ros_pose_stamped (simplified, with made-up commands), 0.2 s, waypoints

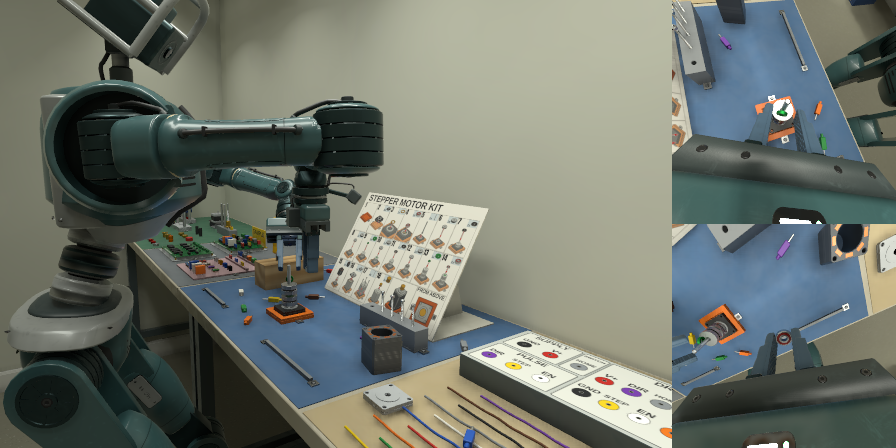R 354 -72 164, 0 -1 -100, 0 -100 1, 21. L 350 114 118, -14 -67 -73, -97 22 -1, 30. Base. Camera 143 -908 386, 30 94 -16, 95 -30 1
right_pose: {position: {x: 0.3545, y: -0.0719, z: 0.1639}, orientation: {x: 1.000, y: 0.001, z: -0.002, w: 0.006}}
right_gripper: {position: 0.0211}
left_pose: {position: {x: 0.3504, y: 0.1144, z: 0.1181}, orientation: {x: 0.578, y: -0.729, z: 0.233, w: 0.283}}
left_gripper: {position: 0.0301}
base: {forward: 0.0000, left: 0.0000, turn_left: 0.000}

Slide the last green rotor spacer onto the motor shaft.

right_pose: {position: {x: 0.3546, y: -0.0712, z: 0.1640}, orientation: {x: 1.000, y: -0.006, z: -0.001, w: 0.007}}
right_gripper: {position: 0.0160}
left_pose: {position: {x: 0.3506, y: 0.1144, z: 0.1164}, orientation: {x: 0.578, y: -0.729, z: 0.233, w: 0.282}}
left_gripper: {position: 0.0308}
base: {forward: 0.0000, left: 0.0007, turn_left: 0.000}
